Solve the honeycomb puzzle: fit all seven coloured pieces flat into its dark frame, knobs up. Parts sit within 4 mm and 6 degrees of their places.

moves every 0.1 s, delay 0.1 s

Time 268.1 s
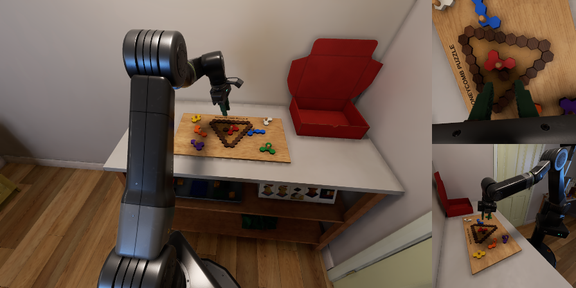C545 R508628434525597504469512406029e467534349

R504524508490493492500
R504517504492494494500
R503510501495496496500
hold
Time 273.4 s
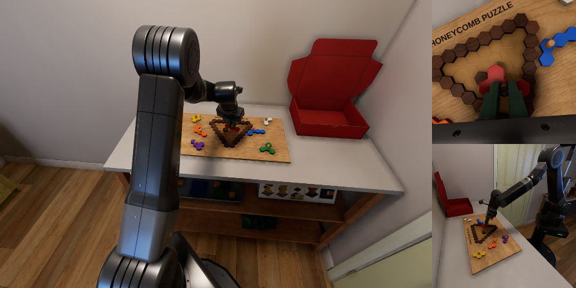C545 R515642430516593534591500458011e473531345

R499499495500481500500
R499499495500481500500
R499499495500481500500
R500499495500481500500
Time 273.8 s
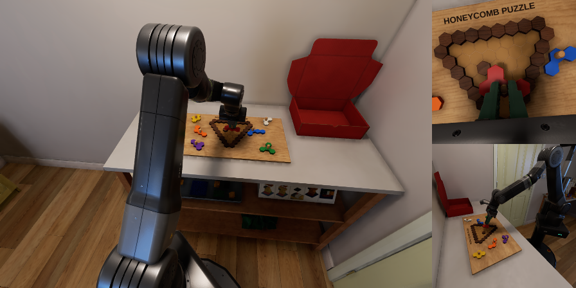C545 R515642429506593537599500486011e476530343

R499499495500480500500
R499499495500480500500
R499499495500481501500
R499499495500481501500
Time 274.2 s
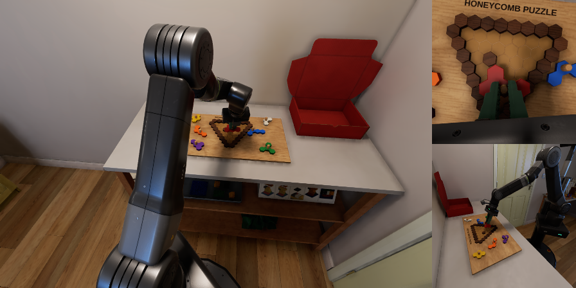C545 R515642427495593537599500515011e479530342

R500499495500480500500
R500499495500480500500
R499500494500481500500
R499499495500481500500
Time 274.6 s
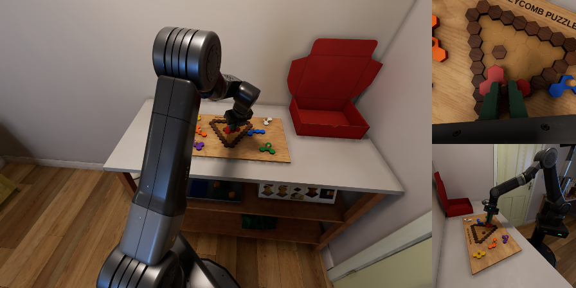C545 R515642425482593533589501546011e484532342

R499499495500481500500
R499500495500481500500
R499501494500481500500
R500501495500481500500
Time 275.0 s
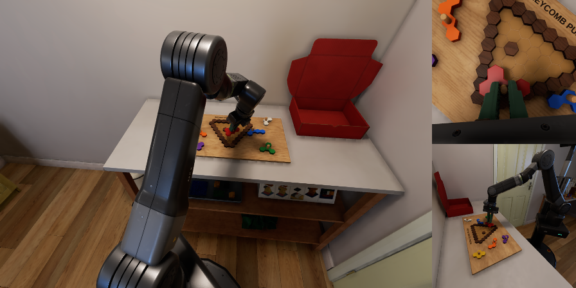C545 R515642423475593527574500567011e486534343

R500502496501481500500
R499504496501483500500
R499507496500486500500
R499511498
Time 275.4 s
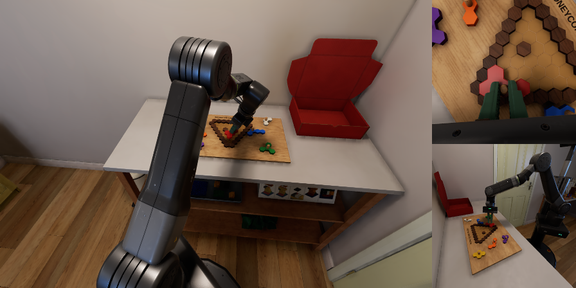C545 R514644421468593520554500584011e488537346

R500514499500498500500
R499510499
hold
hold
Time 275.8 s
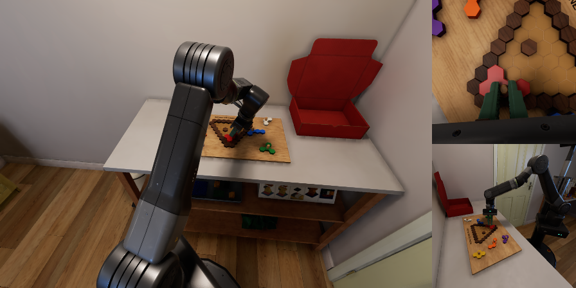C545 R514649421467593519550500586011e489540348

R500499499
hold
R500500500
R500502500
R499504500
R499506499
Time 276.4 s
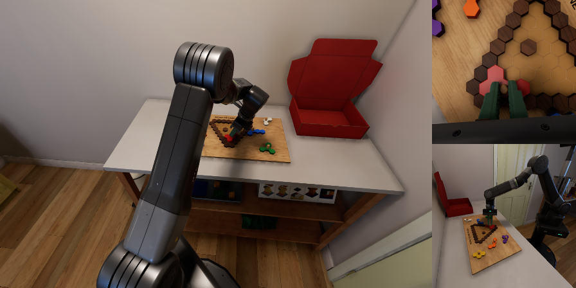C545 R515649422468593519550500586011e490540349

R500507499
R500507498500501500500
R499507498
hold
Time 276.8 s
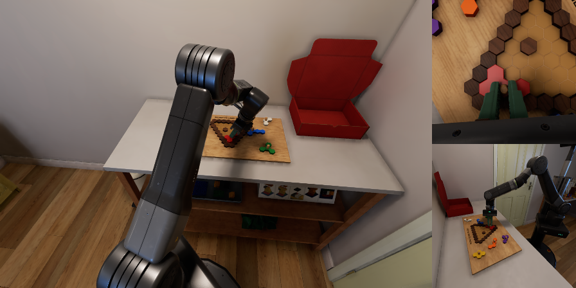C545 R515651422467592519551500586011e490541349

hold
hold
R499500499499500499510
R499500499499500499509
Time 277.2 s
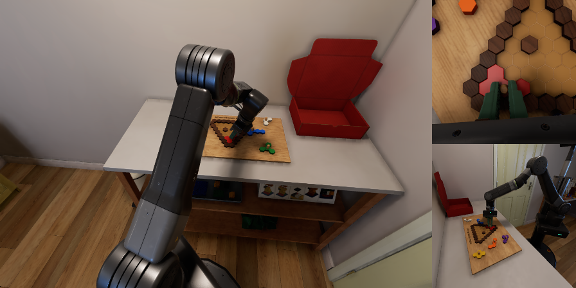C545 R515652422468593519551500586011e490541349

R499500499500499500500
hold
R500499499500500500500
hold
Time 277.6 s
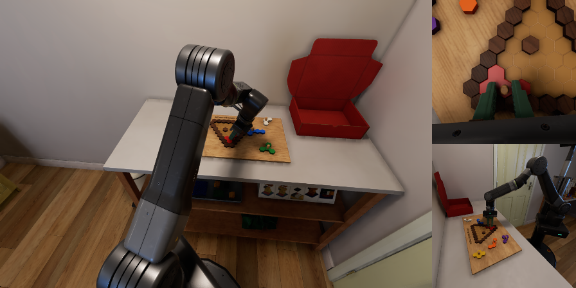C545 R514653421468593519551500586020e490541350

R500494499
R500485499
R495479498500501500508
R486478495500502500500
R474481492500503500500
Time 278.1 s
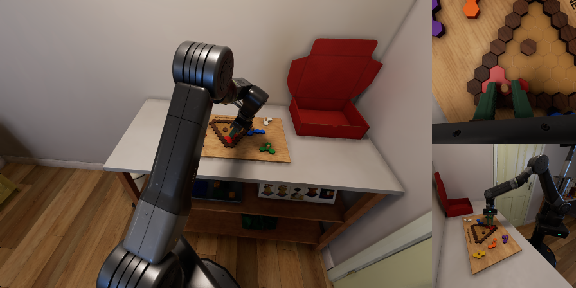C545 R513646421468593519552500586022e487537346

R462487489500503500500
R453493486500504500500
R448497484500504500500
R448500484500504500500
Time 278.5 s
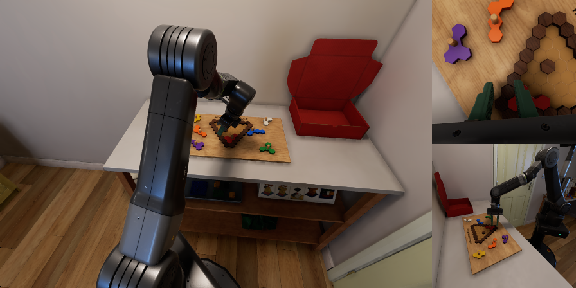C545 R499642417469593521556500583028e479530341

R451502485500504500500
R459506487500504500500
R470510490500504500500
R482510494
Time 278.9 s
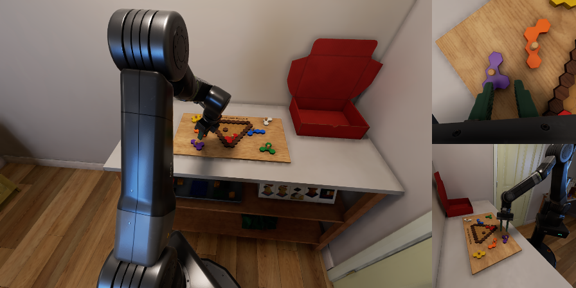C545 R477644411471593523561500579028e468523336

R492505497
hold
hold
R498506502
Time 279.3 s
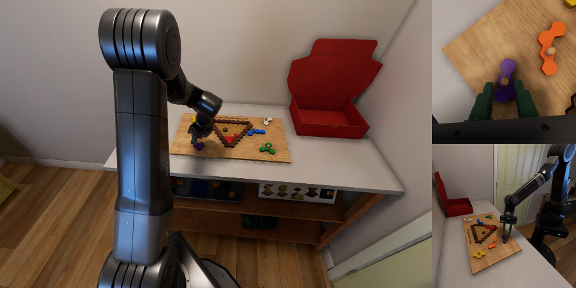C545 R474646410471593523562500578028e467524336

R496513504
R496514503
R497511501500500500472
R498507500
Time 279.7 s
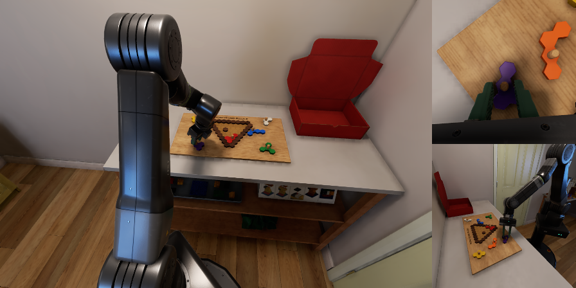C545 R472651411471593523562500578028e466527340

hold
R500500499
hold
hold
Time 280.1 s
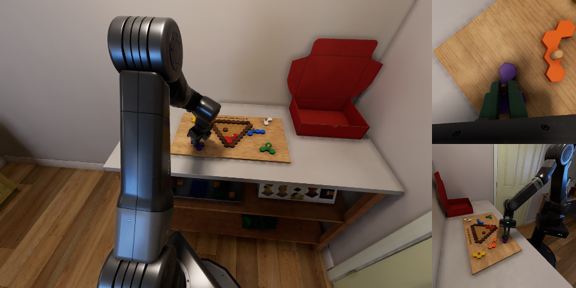C545 R472653411471593523562500578011e466527341

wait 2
R500492499
R500483499500501500500
R502477501500506500500
R506476503500512500500
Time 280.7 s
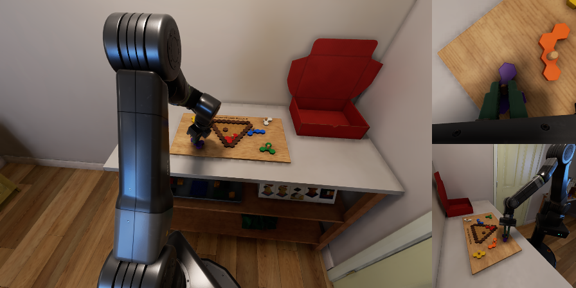C545 R472648411471593523564500577011e466526339

R510480506500516500500
R514485509500518500500
R516491510500519500500
R517495511500520499500
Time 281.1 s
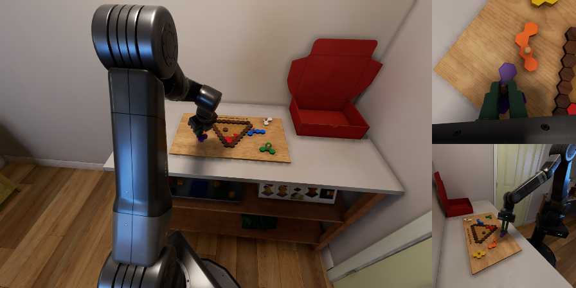C545 R477641415478593529580501559011e466522334

R518497511501520499500
R518498511501519500500
R518498511500519500500
R517499511500520500500
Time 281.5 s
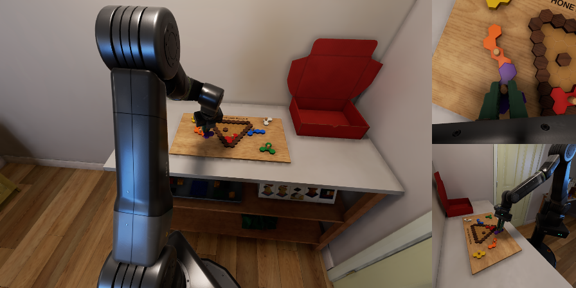C545 R485640420487593535594500533011e466523335

R517499510500520500500
R517499510500519499500
R518499511500519499500
R517499511501520500500
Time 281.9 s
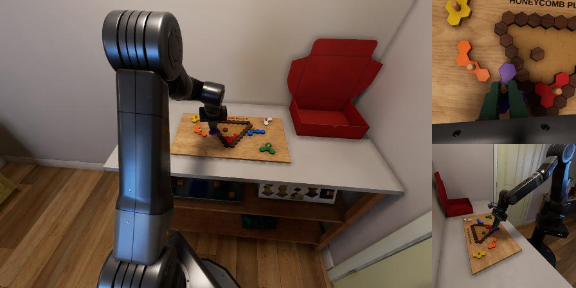C545 R493639425498593536600500505011e467524337

R518499510501520500500
R517499510500520500500
R517499510500520500500
R517499510500519499500
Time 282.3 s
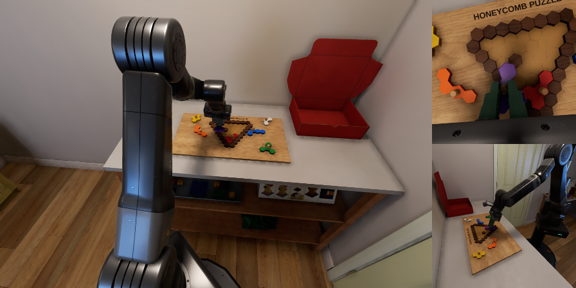C545 R500640430509593535597500475011e468527341

R518499510500519499500
R518500510500520500500
R518499510501520500500
R517499510501520500500
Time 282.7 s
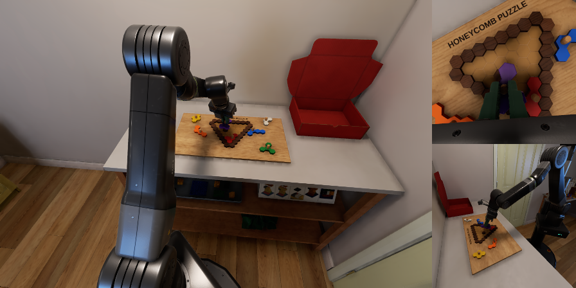C545 R508640435519593531585500448011e469531346

R517499510500520500500
R518500510500519500500
R518499510500519499500
R518499510500520499500
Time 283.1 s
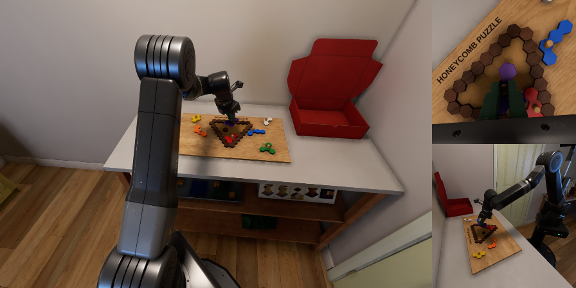C545 R516640440527593524566500425011e471537351

R517500510501520500500
R517501510501519500500
R516502509500519500500
R515505508500519500500
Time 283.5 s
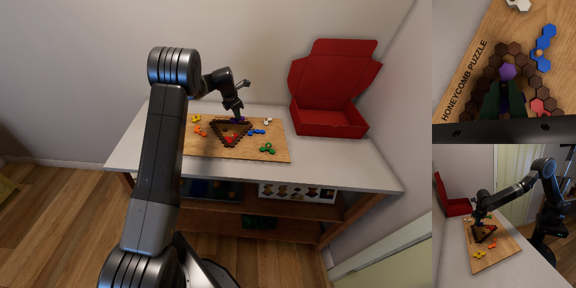C545 R524640444533593515541500409011e473544358

R511510506500517500500
R508514504500514499500
R504516502500508499500
R501515500
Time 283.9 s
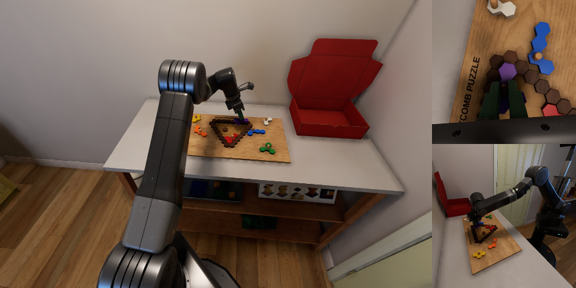C545 R528645447536593506519499402011e475554364

R500508498501500500500
hold
hold
hold
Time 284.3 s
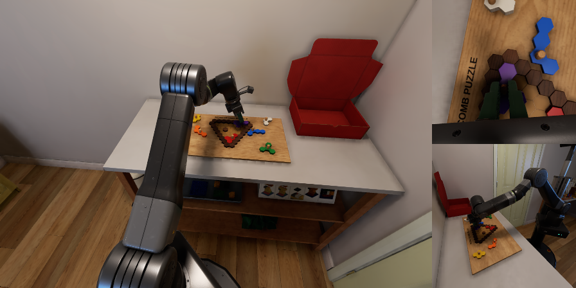C545 R528649447537593507518500402011e475556366

R499501499500499500500
R499502499
R499504498500499500500
R500505498
R500506499
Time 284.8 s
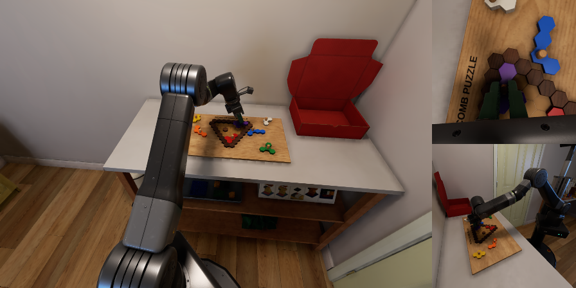C545 R528650447536593507519500402011e475556366

R500506500500501500500
R500504499
hold
hold
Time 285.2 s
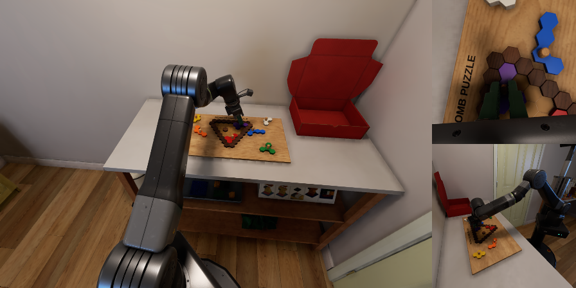C545 R528653447537593507519500402011e476558367

R500500499500500500510
R500500499500500500509
hold
hold
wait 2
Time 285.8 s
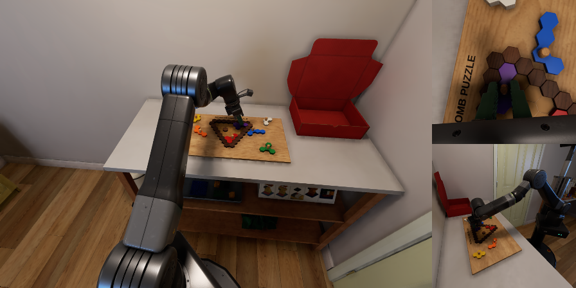C545 R528653447537593507519500402020e476558367

R500493498
R500484498
R506480492500501500508
R516485481500503500500
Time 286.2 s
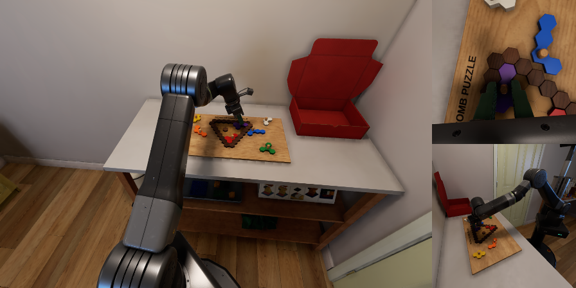C545 R528650447537593507519500402020e475556366

R525491472500505500500
R527496470500505499500
R520498476500503499500
R509500488
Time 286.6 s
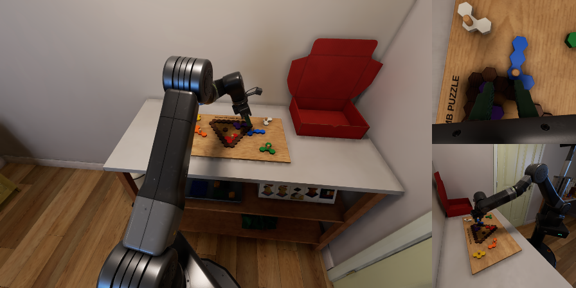C545 R537646438537593505513500401028e480550361

hold
hold
R499499499
hold
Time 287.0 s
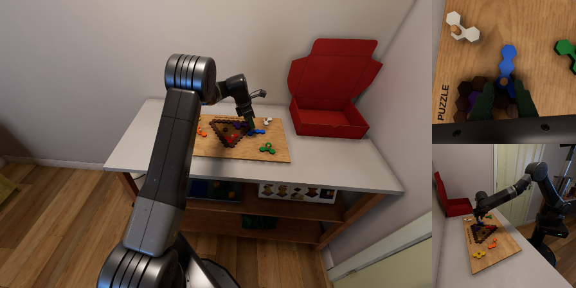C545 R540646435538593504512500401028e481549359

hold
R503506499
R506513500
R506514500
R503511500501500500472
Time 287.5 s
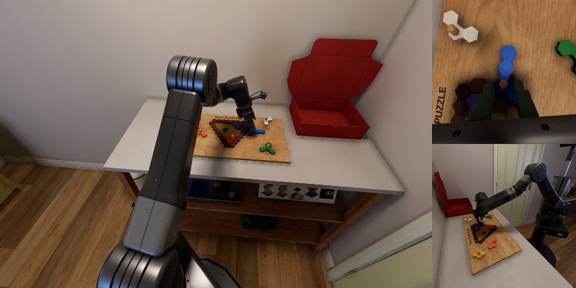C545 R541649435538593504512499401028e482551360

R501507499
hold
hold
R500499499
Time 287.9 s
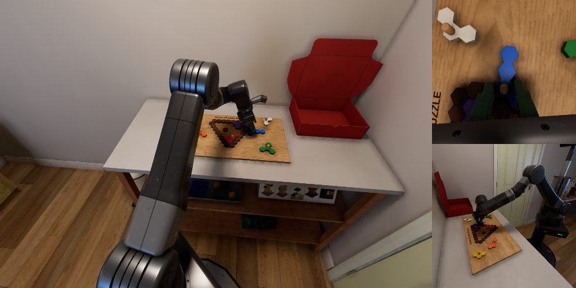C545 R542653435538593505512500401028e483553361

hold
hold
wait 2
R500496499
R500492499
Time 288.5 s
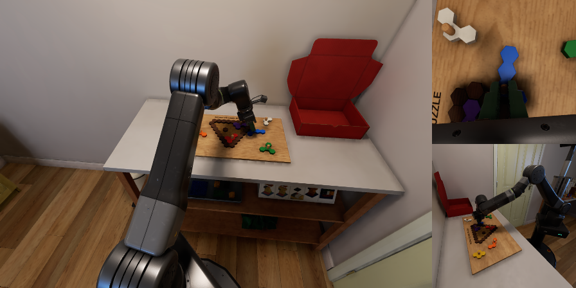C545 R542653435538593505512500401011e483553361

R500487499
R499484499
R497482498500495500500
R495481498500489500500
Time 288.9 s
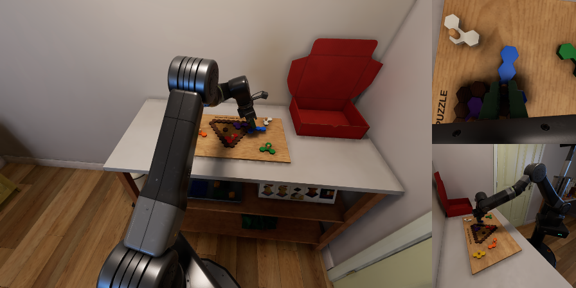C545 R542647435538593505513500401011e482551360

R493483498500484500500
R491489497500481500500
R489494497500481500500
R488496497500481500500
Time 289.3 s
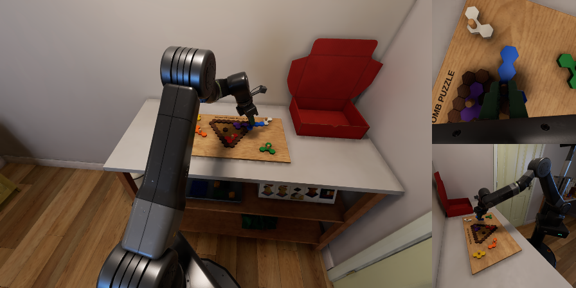C545 R539641435535592514537500407011e481544355

R487498497500481500500
R487498497500481500500
R487499497500480500500
R488498496500480500500
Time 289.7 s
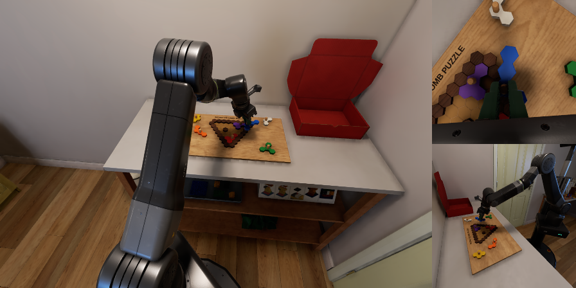C545 R533641434530592523562500422011e479539351

R488499496500481500500
R488499497500481500500
R487499497500481501500
R487499497500481501500
